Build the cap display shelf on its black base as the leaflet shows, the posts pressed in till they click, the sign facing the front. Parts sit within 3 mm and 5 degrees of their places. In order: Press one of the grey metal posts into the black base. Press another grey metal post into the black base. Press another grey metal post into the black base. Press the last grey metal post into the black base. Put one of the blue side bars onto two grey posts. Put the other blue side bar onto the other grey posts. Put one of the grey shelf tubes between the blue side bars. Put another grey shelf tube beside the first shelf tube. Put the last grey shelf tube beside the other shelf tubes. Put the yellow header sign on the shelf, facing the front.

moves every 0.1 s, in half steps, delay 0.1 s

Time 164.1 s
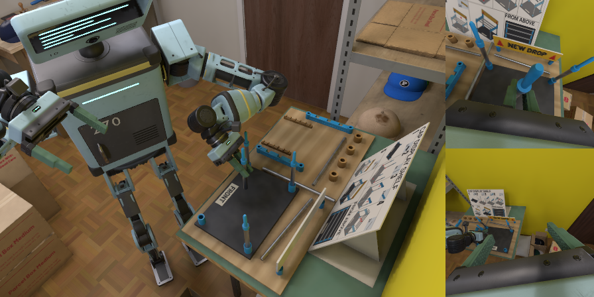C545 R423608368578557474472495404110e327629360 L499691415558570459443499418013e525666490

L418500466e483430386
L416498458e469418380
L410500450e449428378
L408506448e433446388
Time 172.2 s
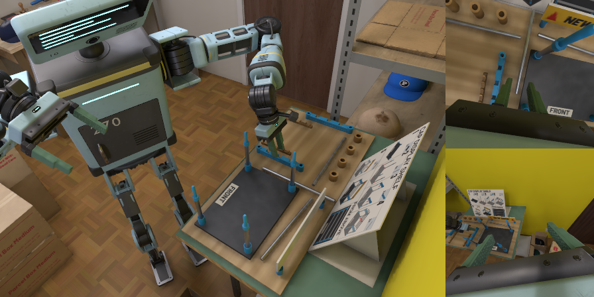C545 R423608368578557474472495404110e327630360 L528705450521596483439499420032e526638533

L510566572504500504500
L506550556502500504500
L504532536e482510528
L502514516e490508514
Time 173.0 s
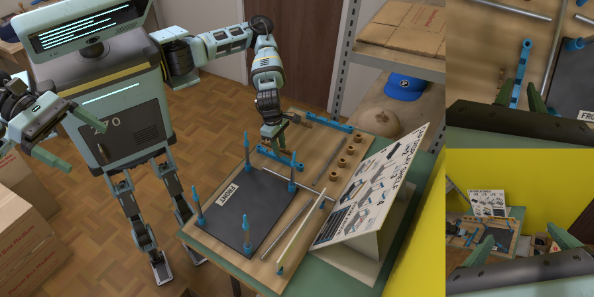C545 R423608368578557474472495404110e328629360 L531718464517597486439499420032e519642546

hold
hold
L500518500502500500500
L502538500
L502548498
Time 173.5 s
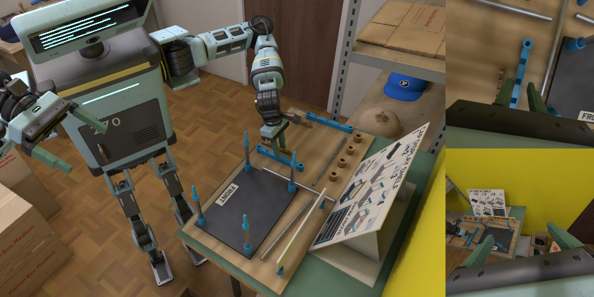C545 R423608368578557474472495404110e328630360 L531720464517598486439500420032e520642545

L502544498
L500532500
L500518500
hold
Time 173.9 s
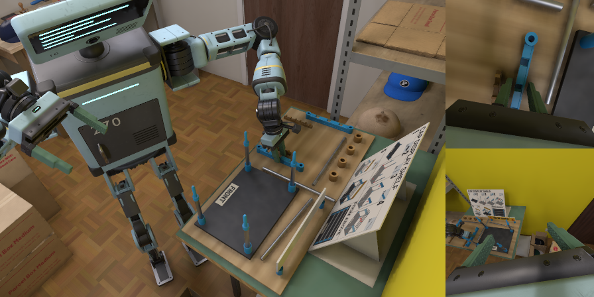C545 R423608368578557474472495404110e328630360 L531729464517598487439500420032e522641540

hold
L500500500500500500468
hold
hold
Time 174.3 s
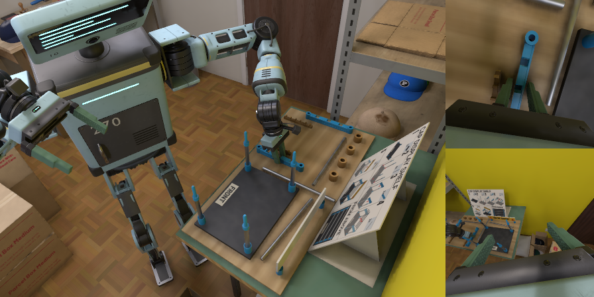C545 R423608368578557474472495404110e328630360 L531729464517598487439500420023e522641540

hold
hold
hold
L498472500500502500500
L498444498500508500500
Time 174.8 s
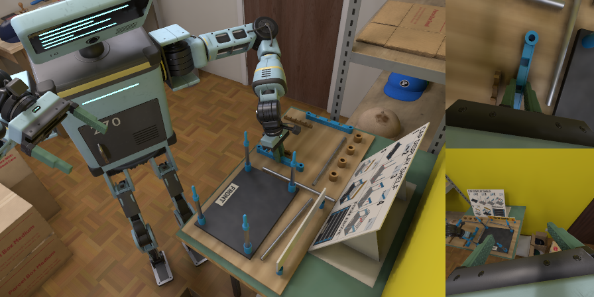C545 R423608368578557474472495404110e328630360 L531729464517598487439500421017e522641540

L496442492500522500500
L494454486502536502500
L494466482502542500500
L494472484500542500500
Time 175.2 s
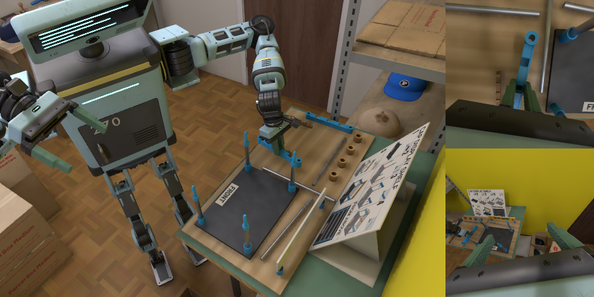C545 R423608368578557474472495404110e328630360 L530717462514598484425500434017e520641544

L492474486500542500500
L492472486500542500500
L492474484500542500500
L492474484500542502500
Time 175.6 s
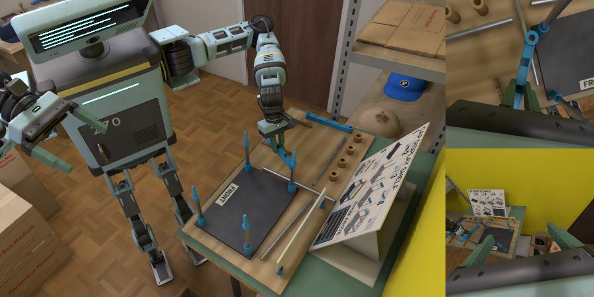C545 R423608368578557474472495404110e328630360 L528712459509598481408501461017e520641544

L492474486500542502500
L492474486500542500500
L492474486500542500500
L492472486500542500500
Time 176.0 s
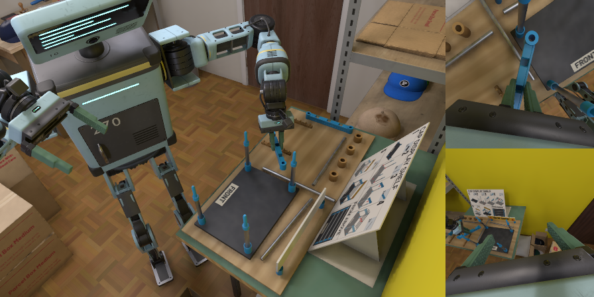C545 R423608368578557474472495404110e328630360 L527706456502598479400500492017e521640543

L492474486500542500500
L492474488500544500500
L492474488500544500500
L492474488500542500500
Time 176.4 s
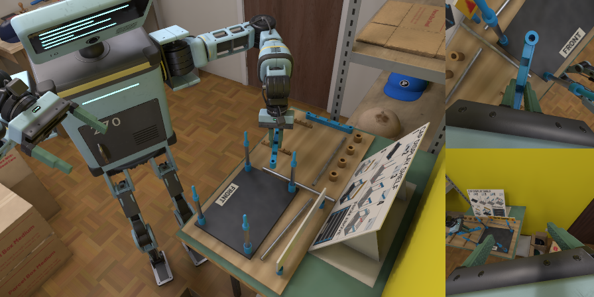C545 R423608368578557474472495404110e328630360 L525700453495598480403500524017e522639541

L492474486500542500500
L492474486500542500500
L492474488500542502500
L492474488500542502500
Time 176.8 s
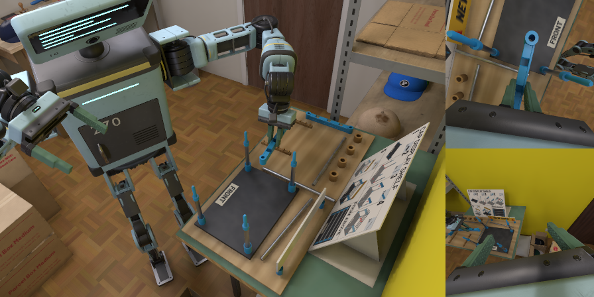C545 R423608368578557474472495404110e328630360 L523695450489598482416500554017e524638537

L492474488500542500500
L492472488500542500500
L492474488500542500500
L494474488500542500500
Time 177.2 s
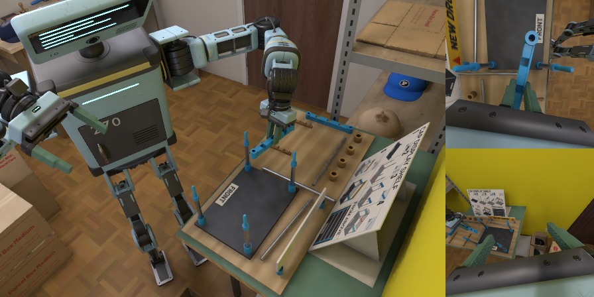C545 R423608368578557474472495404110e328630360 L521689448484598486437500577017e526636533

L494474488500542500500
L494474490500542500500
L492474490500542500500e508482472
L494474488500542500500
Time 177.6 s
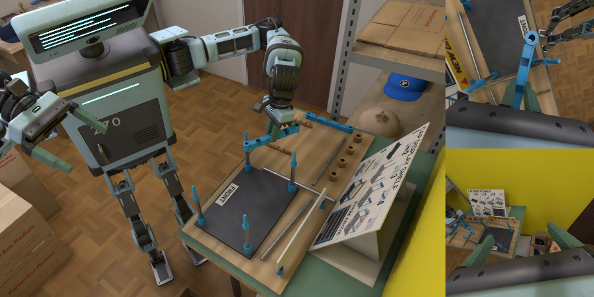C545 R423608368578557474472495404110e328630360 L520683445480598492465500594017e527635527

L494472488500542500500
L494476490502542500500
L494474488500542500500
L494474488500542500500
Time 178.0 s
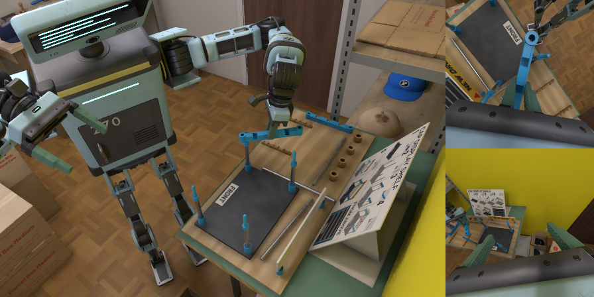C545 R423608368578557474472495404110e327630360 L519678443479598499496500600017e529631521

L494476490500542500500
L494478492500542500500
L496482494500542500500
L500488496500542500500
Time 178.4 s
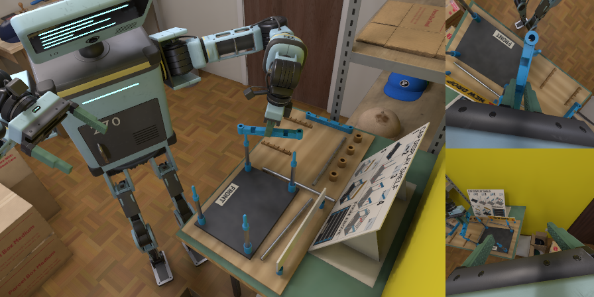C545 R423608368578557474472495404110e327629360 L517673441480598506528500596017e530629515

L500496498500542500500e502492482
L500506500500540500500
L500522502500528498500
L500530502500516498500
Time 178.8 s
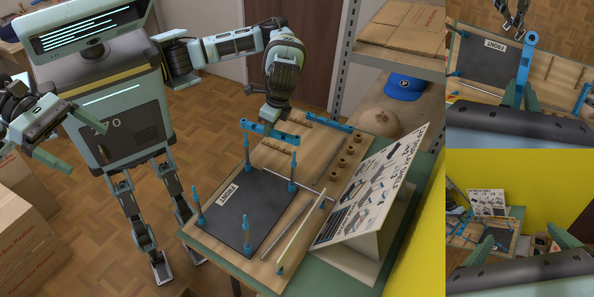C545 R423608368578557474472495404110e328630360 L517673440482598511555500583017e530628511

L500526502500508500500
hold
hold
hold
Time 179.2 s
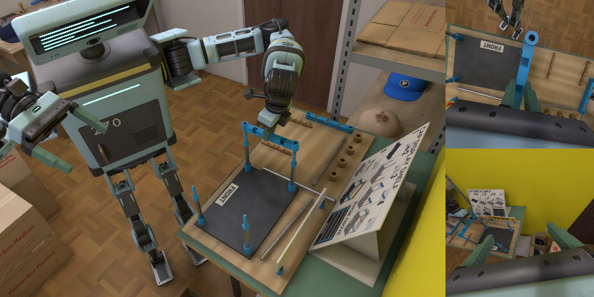C545 R423608368578557474472495404110e328630360 L517677441483598512559500580017e530629511

hold
L500504500
L500508500
L500510502
L500512500
L500516500
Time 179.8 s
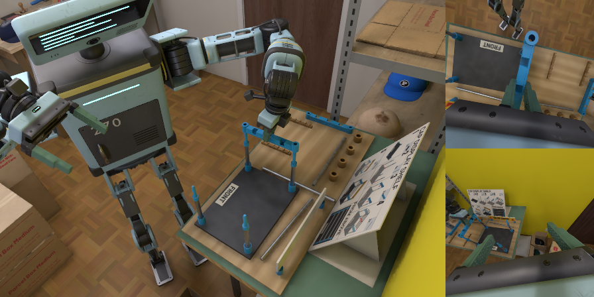C545 R423608368578557474472495404110e328630360 L517678441483598512559500580017e530630511

L500518500
L500524500500500502500
L500528500
L500530500
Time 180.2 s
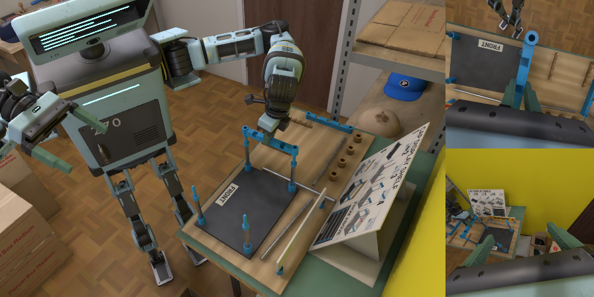C545 R423608368578557474472495404110e328630360 L517682441483598512559500580017e531631511

L500532500
L500530500e500502500
L500530500e500502498
L500520500e500502498
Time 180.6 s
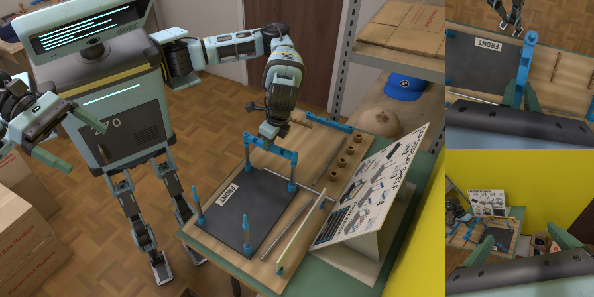C545 R423608368578557474472495404110e328630360 L517689441482598512559501581017e531632511

L500514500
hold
hold
hold
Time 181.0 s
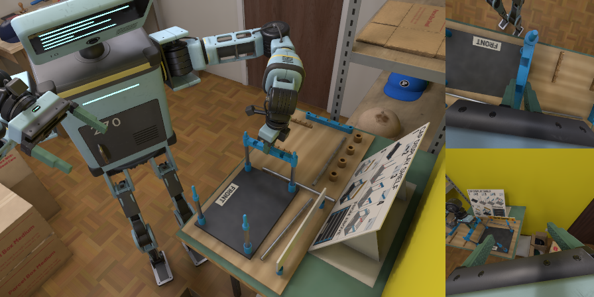C545 R423608368578557474472495404110e328630360 L517692441482598512559500580017e531633510

L500500500
hold
hold
hold
L500500500500500500513
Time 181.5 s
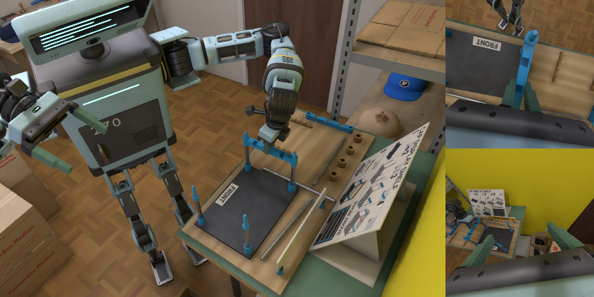C545 R423608368578557474472495404110e328630360 L517692441482598512559501580017e531633511

hold
hold
hold
L500498500
L502478498
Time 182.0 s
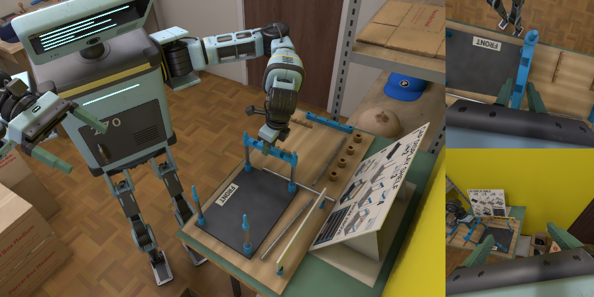C545 R423608368578557474472495404110e328630360 L517692441482598512559501580030e531633511

L506452498500498500500
L516452504504486504500
L526472510506470510500
L534494512508460512500
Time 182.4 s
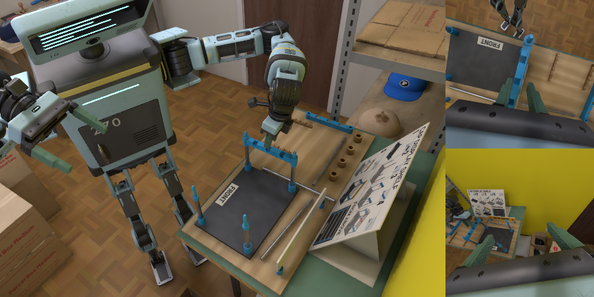C545 R423608368578557474472495404110e328630360 L520684441479597512553500585030e531631511

L536504512508458514500
L534508512506460514500
L532508512504460514500
L532508512502458514500
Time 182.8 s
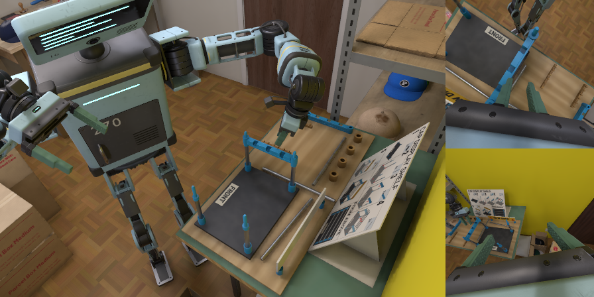C545 R423608368578557474472495404110e328630360 L527684444466594509525500597030e530633514

L536508510502458514500
L536508510500460514500
L534510510500460514500
L534508508498458514500
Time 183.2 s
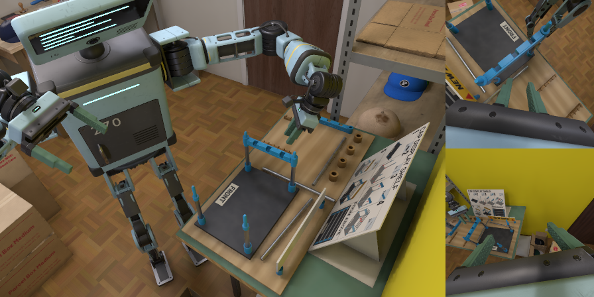C545 R423608368578557474472495404110e328630360 L535686446455589497494500600030e530635518

L536508508496458514500
L538508508496460514500
L538508508496460514500
L536510510494458514500
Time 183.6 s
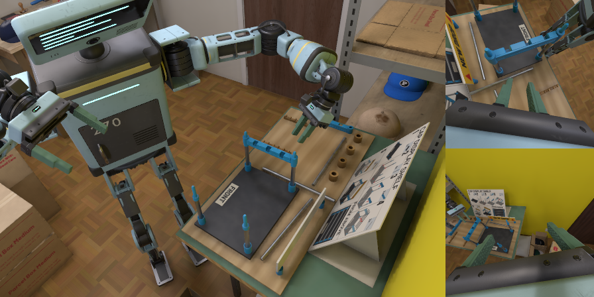C545 R423608368578557474472495404110e328630360 L543688448449583480464500593030e529636522

L536510512494458512500
L536512518494458510500
L534512522492458508500
L532516528494458506500
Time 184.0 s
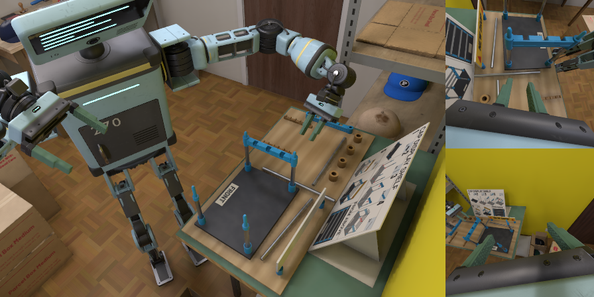C545 R423608368578557474472495404110e328630360 L550690451451577460436499577030e527638529

L530516532494458504500
L528520536494456502500
Re498500500 L528520542496456502500e470510560
L526522548498456502500
